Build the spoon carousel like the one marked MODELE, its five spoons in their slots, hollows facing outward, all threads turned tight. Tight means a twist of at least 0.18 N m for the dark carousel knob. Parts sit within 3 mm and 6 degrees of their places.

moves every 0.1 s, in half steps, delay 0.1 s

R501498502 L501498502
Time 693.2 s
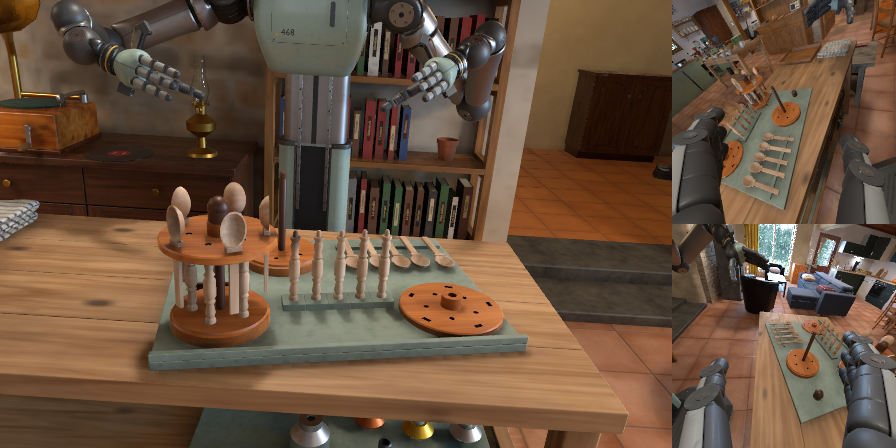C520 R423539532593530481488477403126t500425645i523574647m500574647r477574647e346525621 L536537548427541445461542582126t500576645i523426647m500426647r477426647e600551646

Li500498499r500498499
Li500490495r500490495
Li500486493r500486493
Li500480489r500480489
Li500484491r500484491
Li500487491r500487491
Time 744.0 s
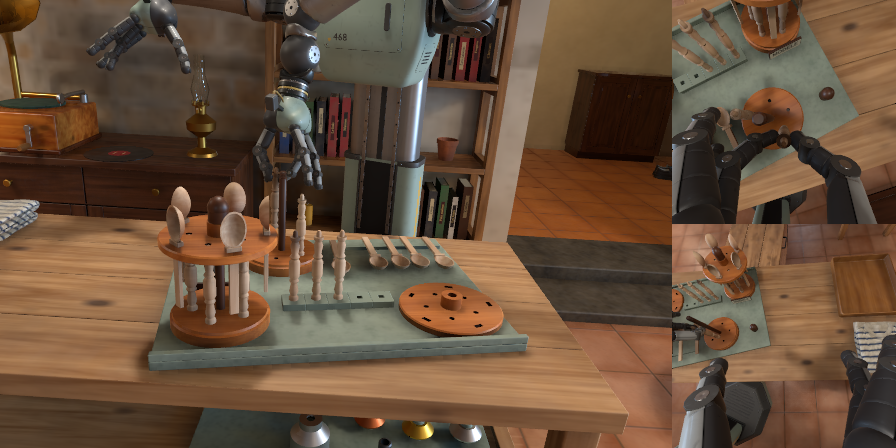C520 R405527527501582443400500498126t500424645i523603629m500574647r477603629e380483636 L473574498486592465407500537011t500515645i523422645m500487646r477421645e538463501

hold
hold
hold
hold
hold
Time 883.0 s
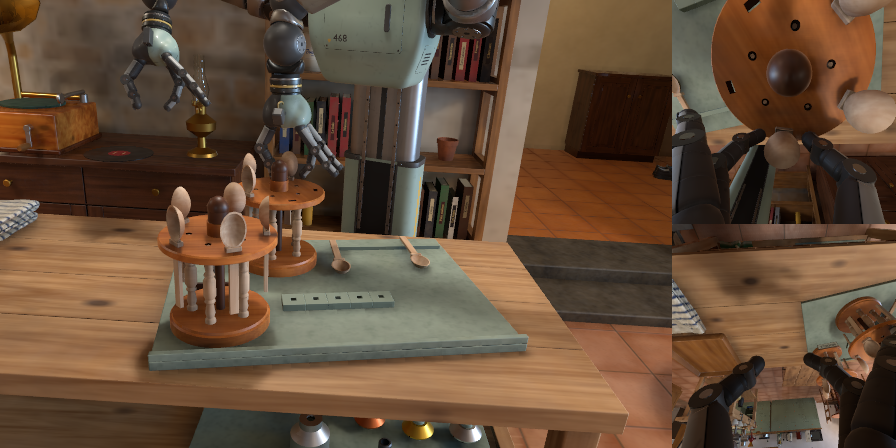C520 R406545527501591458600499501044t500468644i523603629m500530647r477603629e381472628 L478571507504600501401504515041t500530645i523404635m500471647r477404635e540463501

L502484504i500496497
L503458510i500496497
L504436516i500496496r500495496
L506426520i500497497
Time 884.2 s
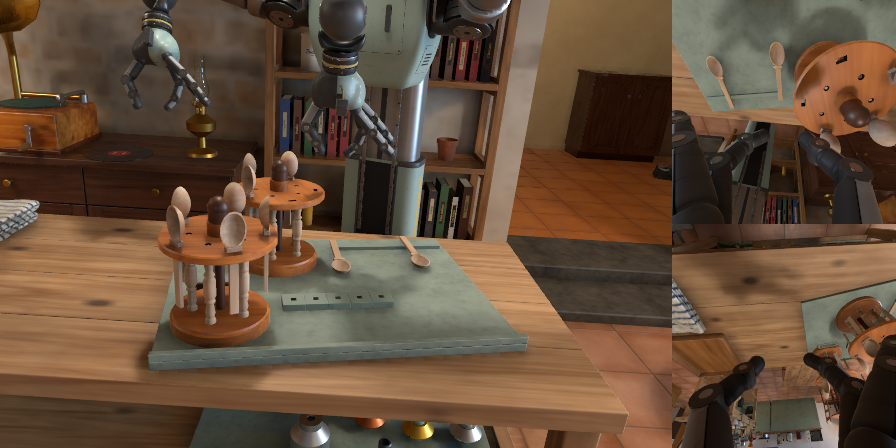C520 R406545527501591458600499501044t500468644i523603629m500530647r477603629e381472628 L504556489497594534400498496031t500526645i523399631m500477646r477397629e571460494

L569526441526484499500
L556554454520488500500
L537578470514494501500
L521590484
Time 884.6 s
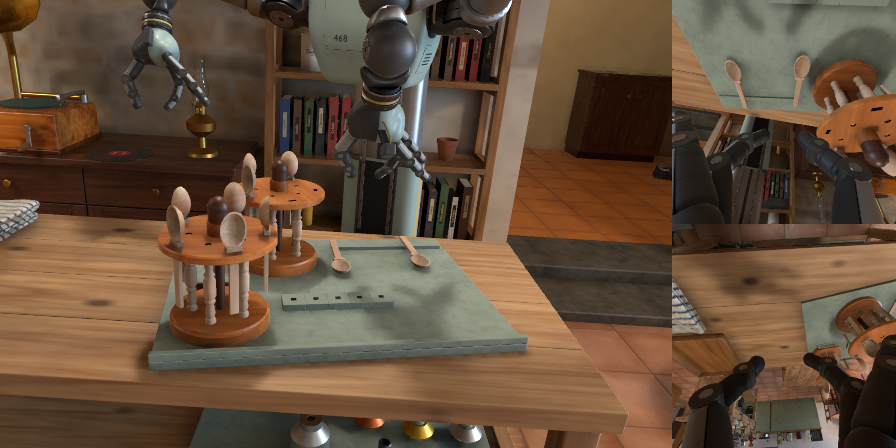C520 R406545527501591458600499501044t500468644i523603629m500530647r477603629e381472628 L517569477493587549401499486031t500525645i523399631m500476647r477398629e572470492

L508592495502498500500e477568488
L500590502e481570490
L491586511e476566496
L478576520
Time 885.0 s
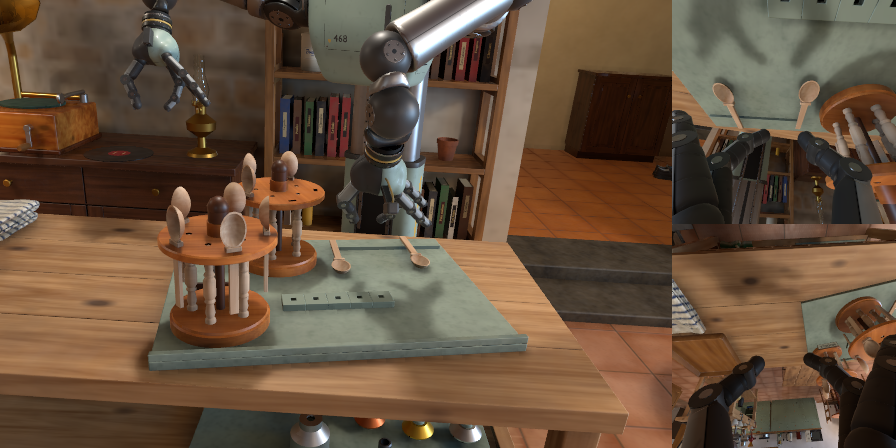C520 R406545527501591458600499501044t500468644i523603629m500530647r477603629e381472628 L516589478493586550401500486031t500525645i523399631m500476647r477398629e568484489

L461556528
L447538537
L453528535
L472528523
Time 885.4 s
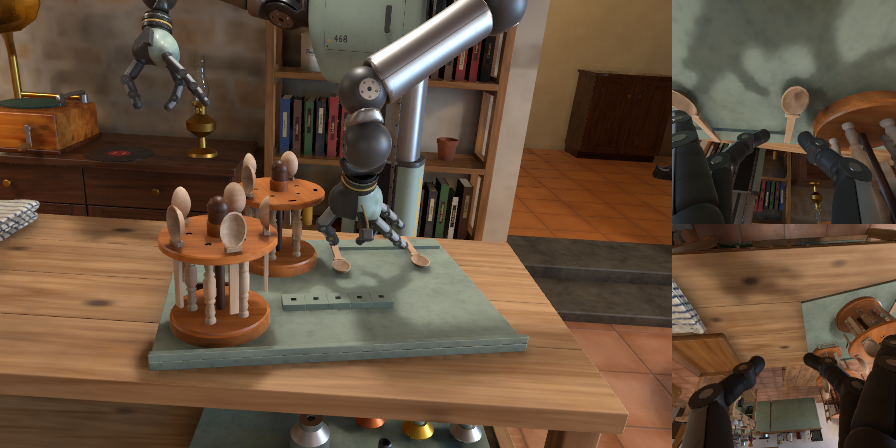C520 R406545527501591458600499501044t500468644i523603629m500530647r477603629e382472628 L506597484493587550401500486031t500525645i523399631m500476647r477398629e562492490

L491524509
L500512502
hold
hold
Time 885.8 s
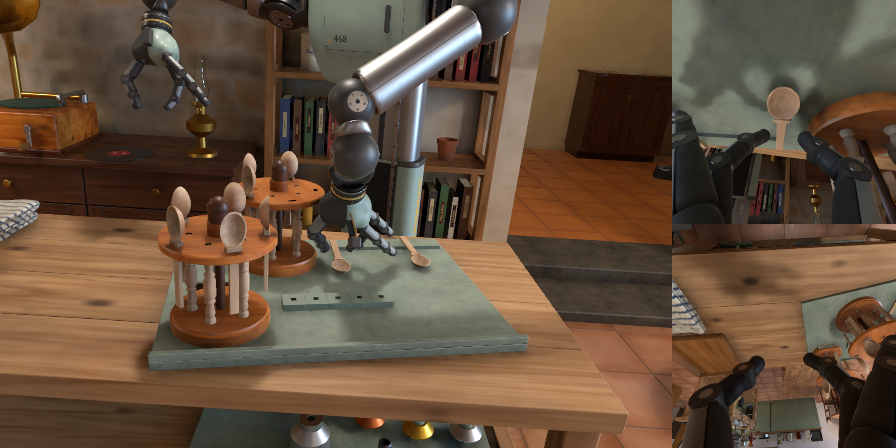C520 R406545527501591458600499501044t500468644i523603629m500530647r477603629e382472628 L505601485493587549401500486031t500525645i523399631m500476647r477398629e560494490

hold
hold
L504502502
L506506499
L508508499
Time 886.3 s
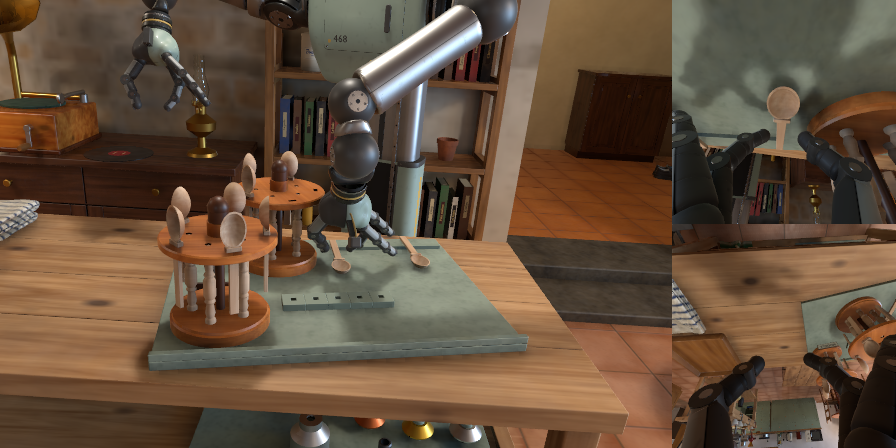C520 R406545527501591458600499501044t500468644i523603629m500530647r477603629e381472628 L505601485492587549401500486031t500525645i523399631m500476647r477398629e560495490

L506506499
L506506499
L504506502
L504506502
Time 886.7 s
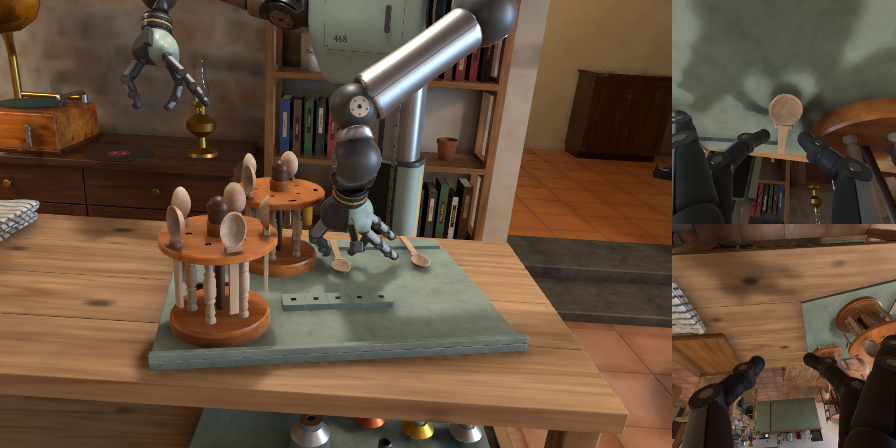C520 R406545527501591458600499501044t500468644i523603629m500530647r477603629e381472628 L506603485493587549401500485031t500525645i523399631m500476647r477398629e560496490

L502508502
L502508502
L502508502
L502508502
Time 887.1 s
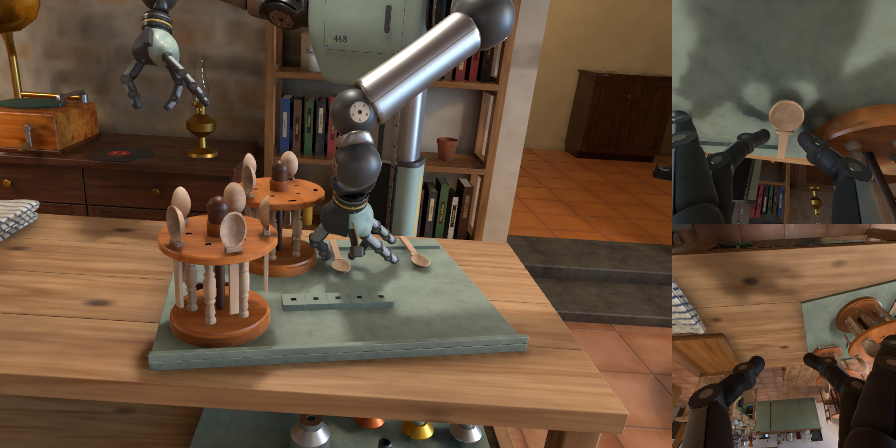C520 R406545527501591458600499501044t500468644i523603629m500530647r477603629e381472628 L506605485493587549401500486031t500525645i523399631m500476647r477398629e559497490

L502508502
L502508502
L502508502
L502508502
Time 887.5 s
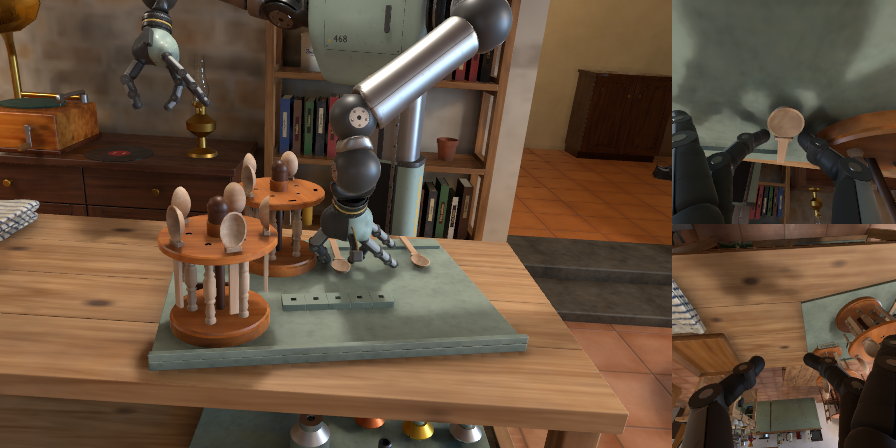C520 R406545527501591458600499501044t500468644i523603629m500530647r477603629e381472628 L506607485492587549401500486031t500525645i523399631m500476647r477398629e559498491

L502498502
L504498502
hold
hold
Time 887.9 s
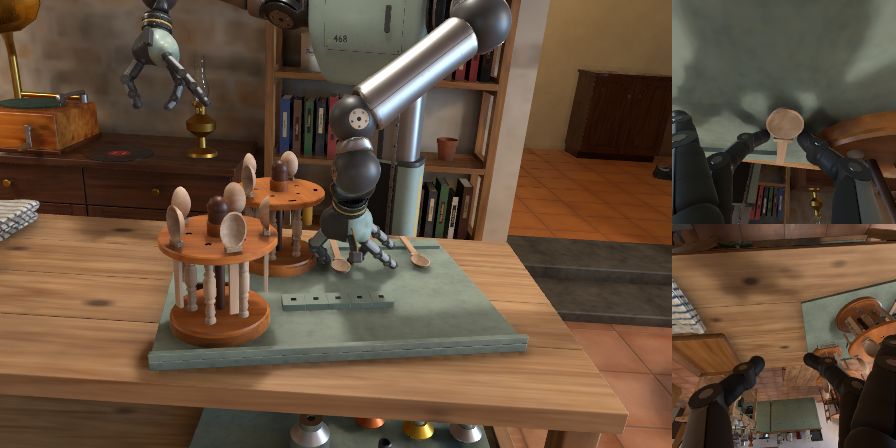C520 R406545527501591458600499501044t500468644i523603629m500530647r477603629e381472628 L506607485492587549401499486031t500525645i523399631m500476647r477398629e559498491

hold
Lt500501500
L504498502t500499500i500498498m500501500
Lt500495500m500505500
Lt500495500
Lt500495500m500505500
Lt500495500m500505500
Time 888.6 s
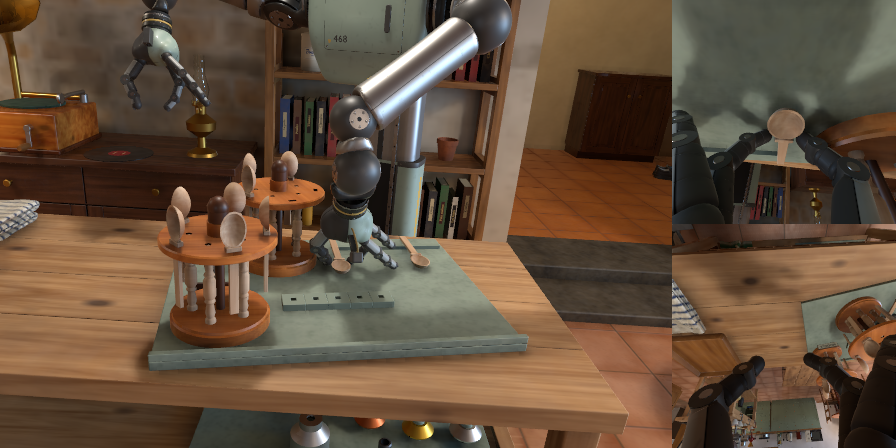C520 R406545527501591458600499501044t500468644i523603629m500530647r477603629e381472628 L506607485492587549401500485023t500521645i523400632m500481647r477398629e559498491

Lt500495500m500505500
Lt500499499m500502499
Lt500496498i500499499m500507497r500503502
Lt500494497i500503502m500511495r500506505
